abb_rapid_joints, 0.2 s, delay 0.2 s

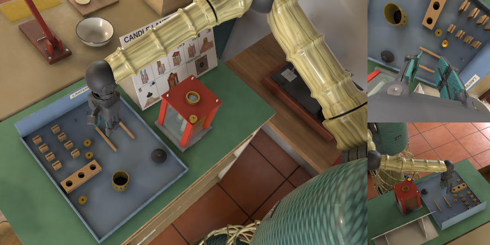R joints 110 20 61 96 -72 -68 -22, 743 37 158, -1 0 -100, 100 1 -1, 41. Torso joints 725. Base. Camera 356 394 1056, 19 -50 -85, -79 -59 17
MoveAbsJ [109.6,19.6,61.4,96.2,-72.3,-67.5,-22.0], vmax, fine, tool0;
g_MoveTo 41.1;
Set_torso [725.0];
Set_base [0.0,0.0,0.0];

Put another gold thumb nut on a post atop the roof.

MoveAbsJ [103.3,14.6,63.2,86.4,-74.5,-68.0,-51.5], vmax, fine, tool0;
